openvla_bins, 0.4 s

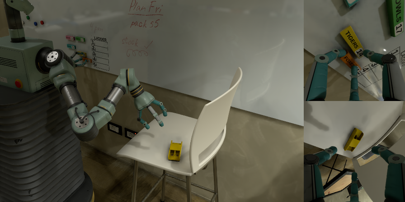R 25 91 1301, 55 81 23, 81 -45 -37, 95, tips 0 -56 146, 48 28 146, -48 28 146. L -516 -322 2165, 70 -45 56, -9 -83 -55, 50, tips 0 33 147, 28 -16 146, -28 -17 146. Base. Camera 1521, 0 -90 -44

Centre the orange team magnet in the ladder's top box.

128 128 128 128 128 128 171 128 128 128 128 128 128 128 128 128 147 133 116 128 128 128 89 128 128 128 128 127 128 127 129 128 128 128 128
